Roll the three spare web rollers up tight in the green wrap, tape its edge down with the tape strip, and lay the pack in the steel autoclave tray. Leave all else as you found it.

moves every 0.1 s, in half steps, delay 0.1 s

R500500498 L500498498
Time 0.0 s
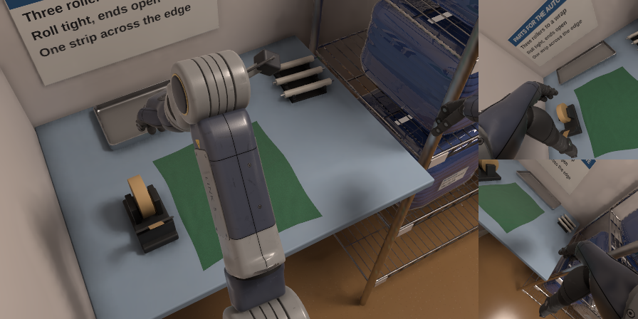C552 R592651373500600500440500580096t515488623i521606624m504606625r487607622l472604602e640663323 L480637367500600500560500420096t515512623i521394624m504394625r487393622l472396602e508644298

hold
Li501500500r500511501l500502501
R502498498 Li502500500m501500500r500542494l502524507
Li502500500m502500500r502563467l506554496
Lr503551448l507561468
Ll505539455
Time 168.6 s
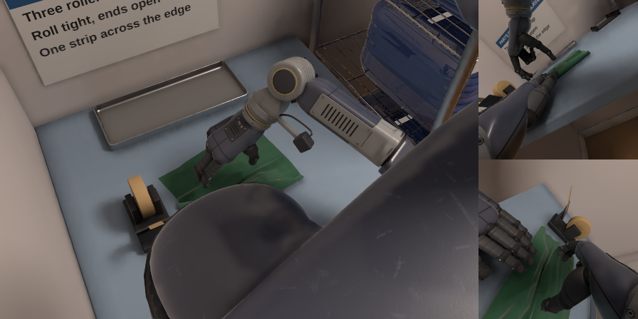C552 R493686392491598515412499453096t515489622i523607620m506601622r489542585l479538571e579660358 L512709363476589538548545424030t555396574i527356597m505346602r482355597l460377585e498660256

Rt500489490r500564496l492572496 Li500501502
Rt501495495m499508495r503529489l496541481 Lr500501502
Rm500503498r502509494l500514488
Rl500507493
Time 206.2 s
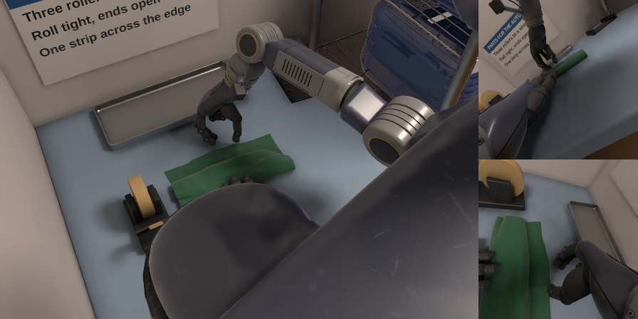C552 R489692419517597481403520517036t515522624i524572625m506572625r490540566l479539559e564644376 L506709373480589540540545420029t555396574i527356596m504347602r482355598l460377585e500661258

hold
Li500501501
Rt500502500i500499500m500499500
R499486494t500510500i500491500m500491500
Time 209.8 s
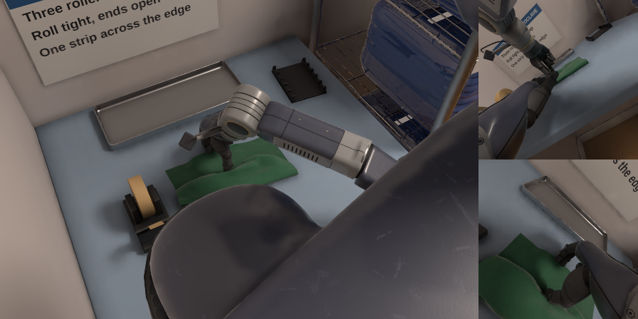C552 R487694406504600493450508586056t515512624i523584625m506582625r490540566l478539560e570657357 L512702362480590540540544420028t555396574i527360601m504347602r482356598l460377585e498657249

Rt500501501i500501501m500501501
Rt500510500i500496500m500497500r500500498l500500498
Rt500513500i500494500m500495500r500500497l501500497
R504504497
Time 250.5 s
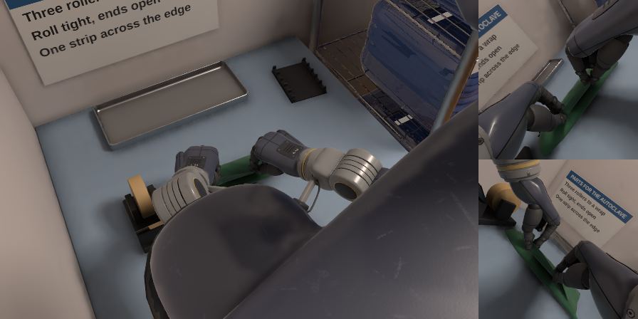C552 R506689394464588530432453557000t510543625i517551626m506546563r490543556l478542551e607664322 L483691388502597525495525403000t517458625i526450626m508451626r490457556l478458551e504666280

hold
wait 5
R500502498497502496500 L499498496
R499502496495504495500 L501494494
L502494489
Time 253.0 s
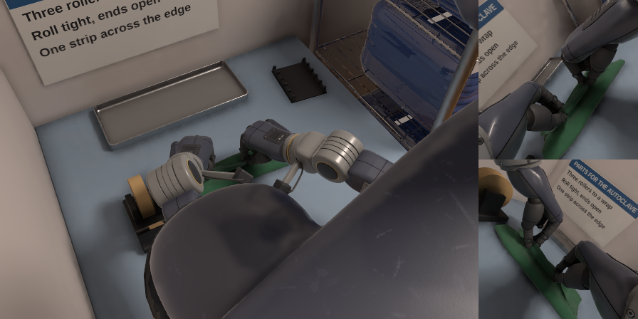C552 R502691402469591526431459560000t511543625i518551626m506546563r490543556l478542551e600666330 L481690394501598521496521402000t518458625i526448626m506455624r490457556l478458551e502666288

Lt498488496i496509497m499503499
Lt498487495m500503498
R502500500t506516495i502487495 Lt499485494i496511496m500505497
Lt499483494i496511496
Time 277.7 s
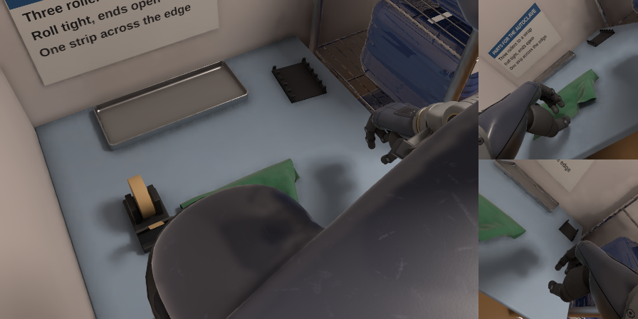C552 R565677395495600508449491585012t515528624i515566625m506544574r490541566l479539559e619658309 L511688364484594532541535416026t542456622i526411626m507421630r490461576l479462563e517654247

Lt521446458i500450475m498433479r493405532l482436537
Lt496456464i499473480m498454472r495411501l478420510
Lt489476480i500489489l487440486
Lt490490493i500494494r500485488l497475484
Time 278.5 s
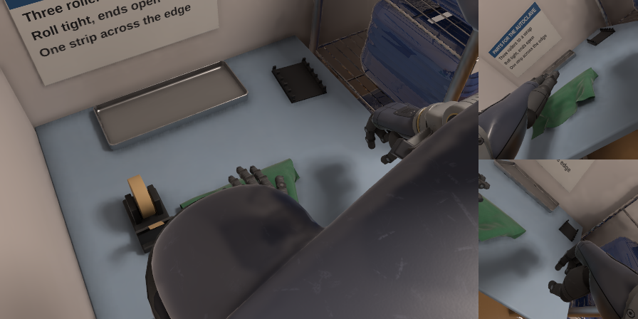C552 R565677395495600508449491585012t515528624i515566625m506544574r490541566l479539559e619658309 L511693364483593534541538417029t556396575i527357597m505347602r482356598l460377586e518653247

L502576500511500504500r500499499
L500562502509500503500t501500500l500501501
L498546502l500498497
L493528509t501500500
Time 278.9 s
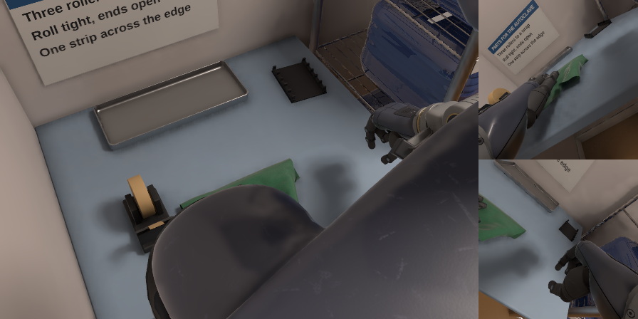C552 R565677395495600508449491585012t515528624i515566625m506544574r490541566l479539559e619658309 L511707365481590539540543419030t556396574i527357597m505347602r482355597l461380589e517654248

L486512525
L482504536t501500500m500500501
L480502540t499500500
L480502540
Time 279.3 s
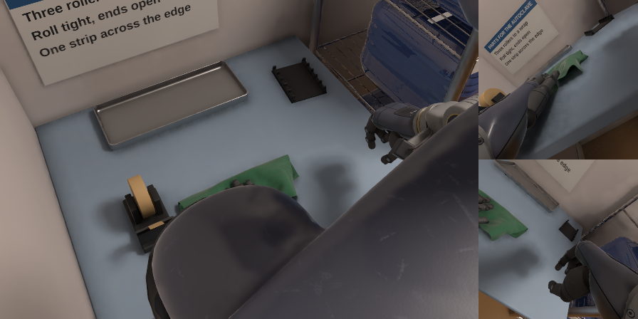C552 R565677394495600508449491585012t515528624i515566625m506544574r490541566l479539559e619658309 L508709371481590539540544419031t557397574i527356596m504345600r482355597l461380588e516657252

L480502540i500501501
L480502540
L480502540i500502501r500501502l499498496
L485492529i500501500m500502502r500500501l499498496
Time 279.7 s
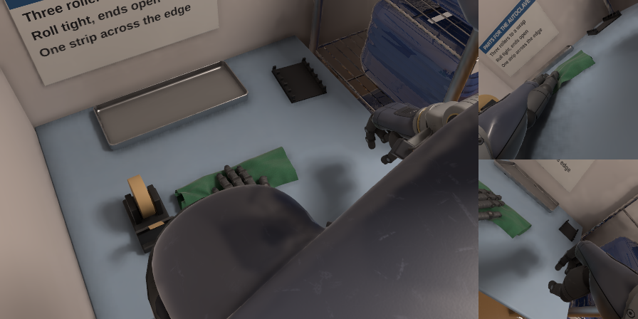C552 R565677395495600508449491585012t515528624i515566625m506544574r490541566l479539559e619658309 L503709380481590540540544419031t556397574i527356597m505345601r482355597l461378587e513661260

L493474509l499500499
L504464489l499497496
R499498496 L515470467m500499499l500498497
L523478454
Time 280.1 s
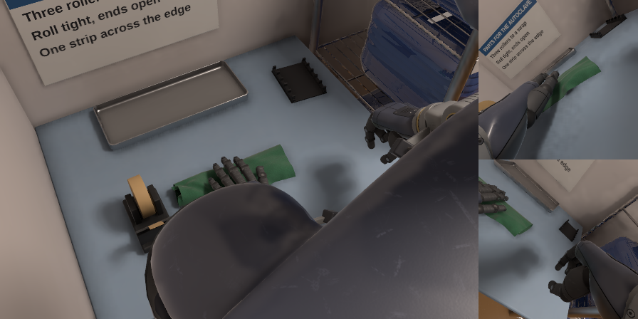C552 R564677395495600508449491585012t515528624i515566625m506544574r490541566l479539559e619658309 L502703381481590539540543419029t556397574i527357597m505347603r482355598l460378587e512662262

L524482449e526474453
L518488460
L509496482
hold
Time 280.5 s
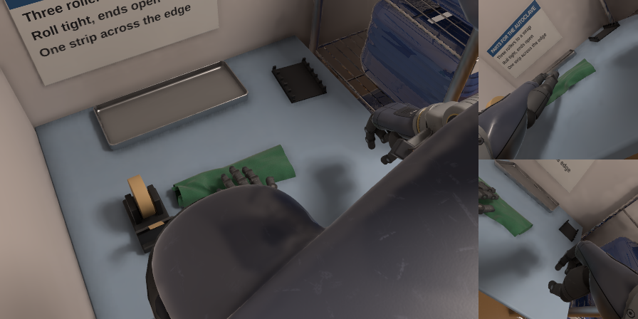C552 R565677394495600508449491585012t515528624i515566625m506544574r490541566l479539559e619658309 L507700372481590539540543419030t556397574i527357597m505346602r482355598l461379587e517657253

hold
hold
hold
hold
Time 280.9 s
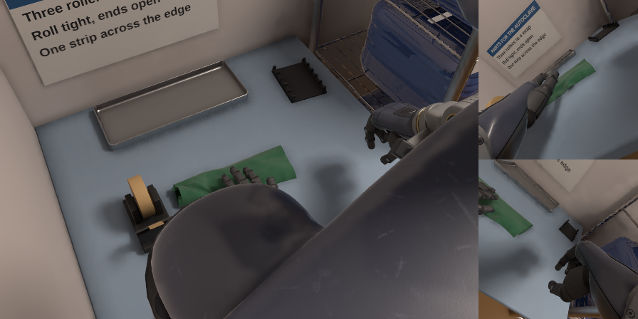C552 R564677394495600508449491585012t515528624i515566625m506544574r490541566l479539559e619658309 L507700372481590539540543419030t556397574i527357597m505346602r482355598l461379587e517657253

L507518505500500502500
L512538510
L507540507
L499530506
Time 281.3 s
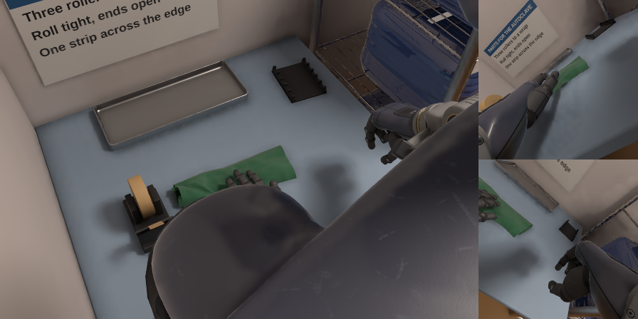C552 R565677394495600508449491585012t515528624i515566625m506544574r490541566l479539559e619658309 L509706373480590539540544419030t556397574i527357597m505346602r482355598l461379587e516658255

L492516514
L488504522
L485500529i500500501r500500499
L485502531i500500501
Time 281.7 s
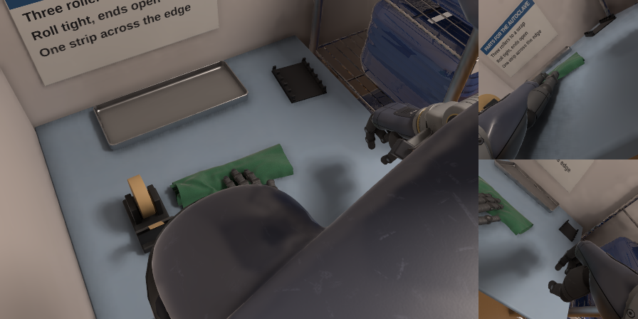C552 R565677394495600508449491585012t515528624i515566625m506544574r490541566l479539559e619658308 L506709378480590539539544419030t556397574i527357596m505346601r482355598l461379587e513661260

L485500531m500501501r500500499
L485502529r500500499
L485502529r500500499
L485502529r499500499
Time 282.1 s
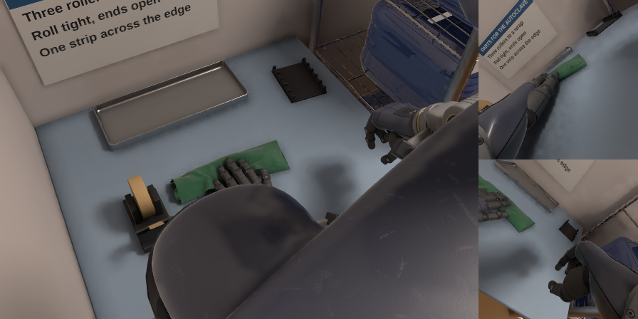C552 R565677394495600508449491585012t515528624i515566625m506544574r490541566l479539559e619658308 L503708384480590540539545419031t556397574i527357597m505346601r483355598l461378587e511663265

L485502529r499500499
L486500525r499501498
L492484514
L500466498r499498495
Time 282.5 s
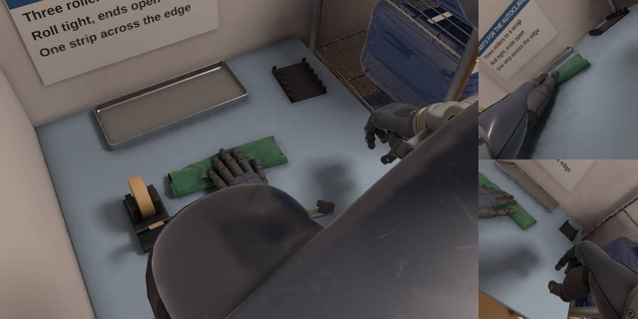C552 R564677394495600508449491585012t515528624i515566625m506544574r490541566l479539559e619658308 L500708390480590539539544419030t556397574i527356597m505346602r483356598l461378587e507665271

L510466476r500499499
L519478458r500501502
L524486451
L526490449r500501502
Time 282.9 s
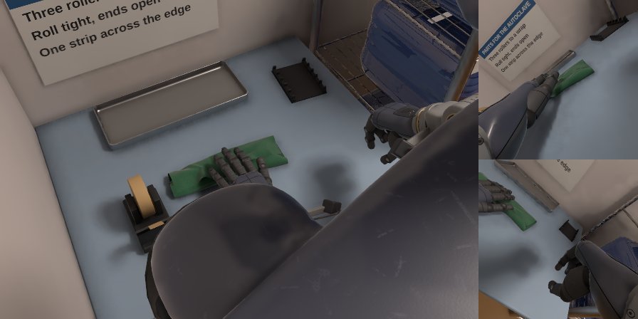C552 R564677394495600508449491585012t515528624i515566625m506544574r490541566l479539559e619658309 L504702383480590539540544419030t556397574i527357597m505347602r482356598l461378587e511662264

L525490447
L522492450r500499500
L513496469r500499499
hold
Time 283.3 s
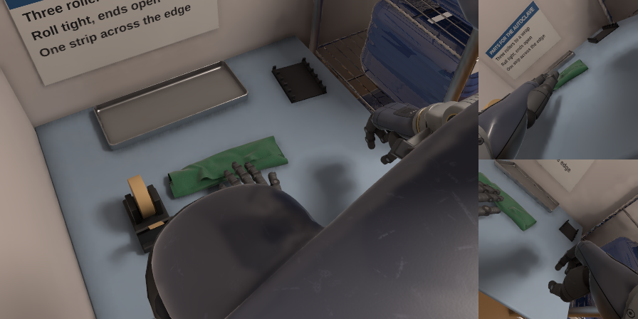C552 R565677394495600508449491585012t515528624i515566625m506544574r490541566l479539559e619658309 L508700374480590539540544419030t556397574i527357597m505347602r482356598l461378587e515658255

hold
L500500500
L498500502l499498497
L487502520498500500500
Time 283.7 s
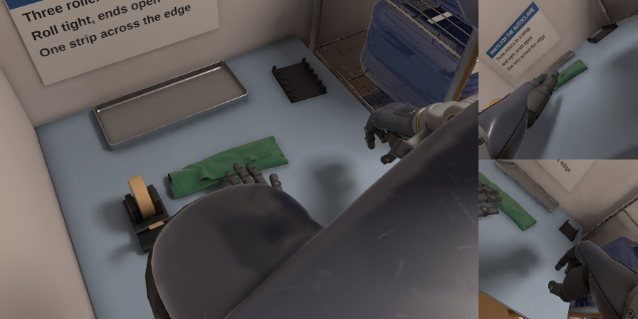C552 R564677395495600508449491585012t515528624i515566625m506544574r490541566l479539559e619658309 L508700374480590539540544419030t556397574i527357597m505347602r482355597l461378587e515658255

L473504541496500499500
L466504550495500497500
L466506550
L471510544498500498500
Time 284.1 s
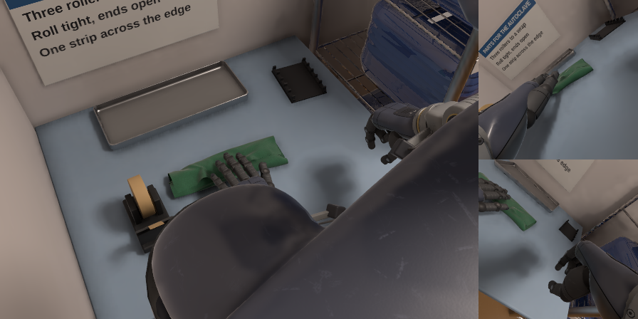C552 R564677394495600508449491585012t515528624i515566625m506544574r490541566l479539559e619658308 L503701383481591537540541418030t556397574i527357597m505347602r482355597l460378587e512662263

L475512535496500499500
L487522516
L498530500
L507520483
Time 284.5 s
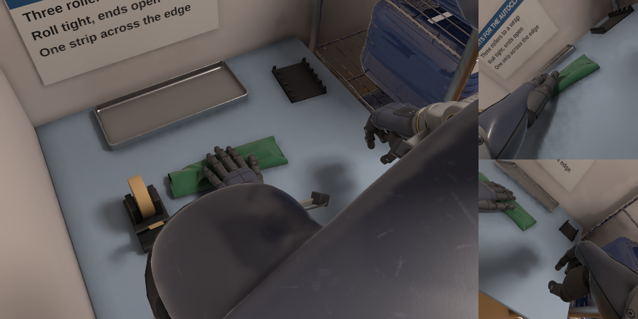C552 R564677395495600508449491585012t515528624i515566625m506544574r490541566l479539559e619658308 L498707389482592534540539417030t556397574i527357597m505347602r482355597l460378587e508664271

L513506471
L517502467
L517502467
L515500469m500502503
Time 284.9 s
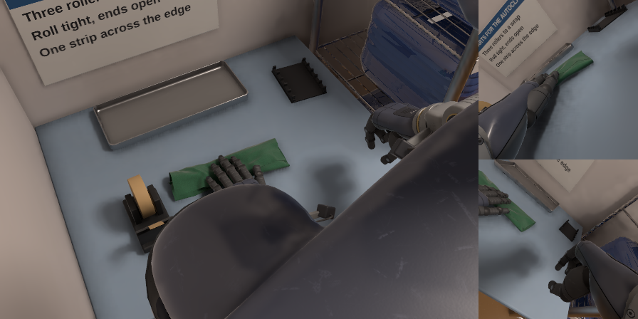C552 R564677394495600508449491585012t515528624i515566625m506544574r490541566l479539559e619658309 L501707383482592535540539417031t556397574i527357597m504345600r482355597l460378587e510663267

L515500469m500502503
L515500469m500502502
L515500469m500501501e522486472
L515502467
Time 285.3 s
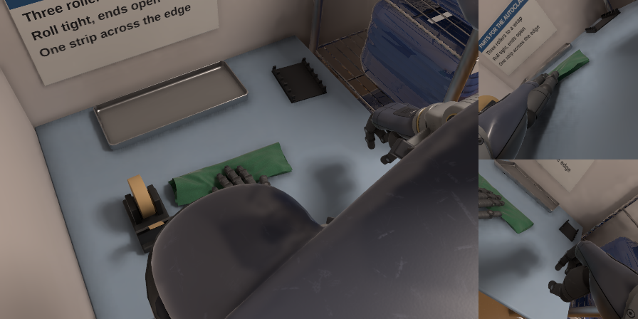C552 R564677394495600508449491585012t515528624i515566625m506544574r490541566l479539559e619658309 L504707377482592535540539417031t556397574i526356597m504346601r482355597l460378587e514661260

L513498469
L509478480m501502502
L501456492m500501501
L489436498495500497500
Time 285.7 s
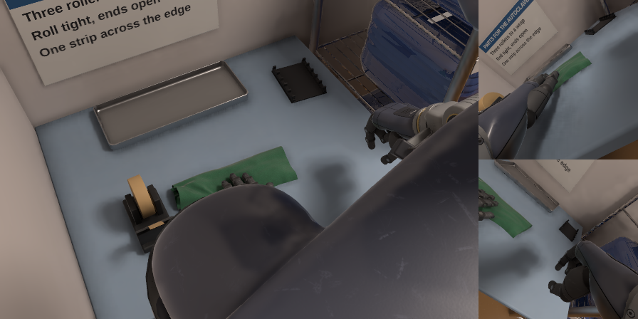C552 R565677394495600508449491585012t515528624i515566625m506544574r490541566l479539559e619658309 L507704372482592535540539417030t556397574i527357597m505347603r482355597l460378587e517658255

L480426499491498493500m500499499
L470416501487500494500
L467418499485502492500
L482448499489502496500
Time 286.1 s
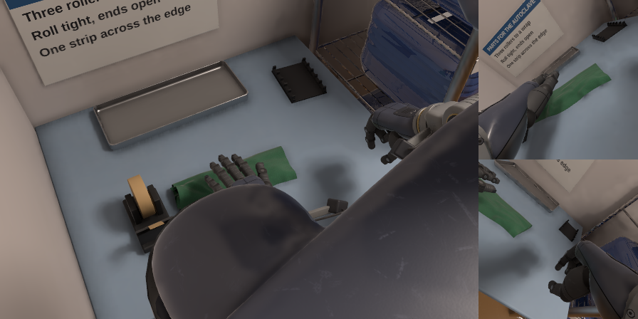C552 R564677394495600508449491585012t515528624i515566625m506544574r490541566l479539559e619658309 L501685371487596526542530414030t556397574i527357597m504347602r482355597l460378586e515660258

L496482499496500499500
L500498498l500499499
Ll500498498
hold
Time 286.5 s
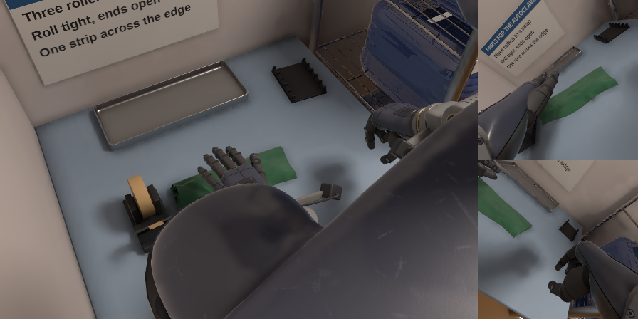C552 R564677394495600508449491585012t515528624i515566625m506544574r490541566l479539559e619658309 L500683371488596525542528414030t556397574i527357597m504347602r482355597l460378586e514660260

Ll500498498
hold
hold
Ll500501500
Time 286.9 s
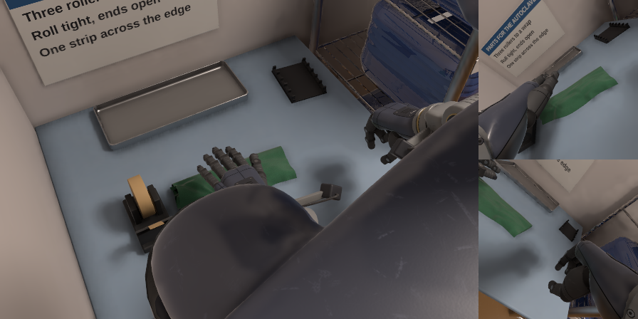C552 R564677394495600508449491585012t515528624i515566625m506544574r490541566l479539559e619658309 L500683371487596525542528414030t556397574i527357597m504347602r482355597l460376584e514660260

Ll500501501
Ll500501501
hold
hold
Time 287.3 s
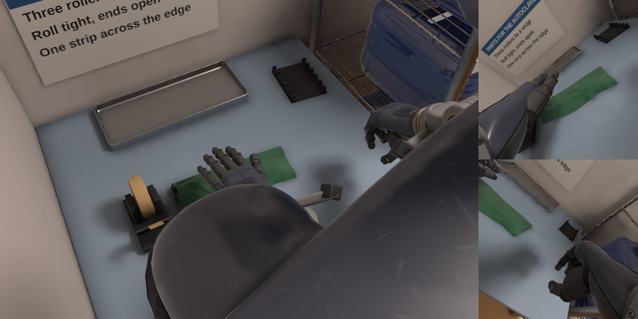C552 R564677394495600508449491585012t515528624i515566625m506544574r490541566l479539559e619658309 L500683371487596525542528414030t556397574i527357597m504347602r482355597l460377585e514660260

hold
hold
hold
hold
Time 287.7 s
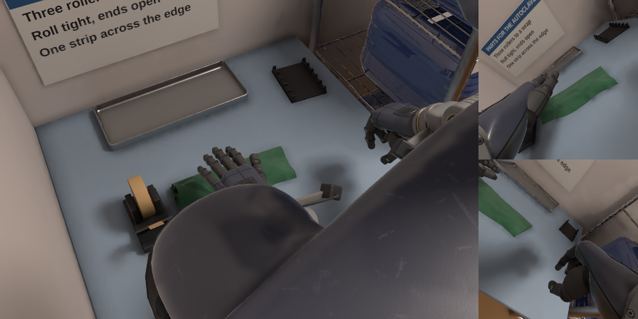C552 R564677394495600508449491585012t515528624i515566625m506544574r490541566l479539559e619658309 L500683371487596525542528414030t556397574i527357597m504347602r482355597l460377585e514660260

hold
hold
hold
hold
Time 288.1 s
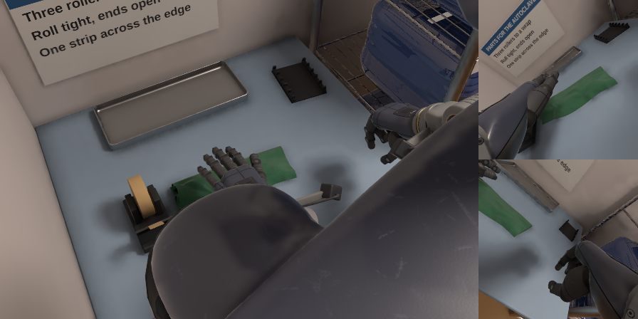C552 R564677394495600508449491585012t515528624i515566625m506544574r490541566l479539559e619658309 L500683371487596525542528414030t556397574i527357597m504347602r482355597l460377585e514660260

hold
hold
L508526501505500503500
L519554505509500505500
L523564504511500504500
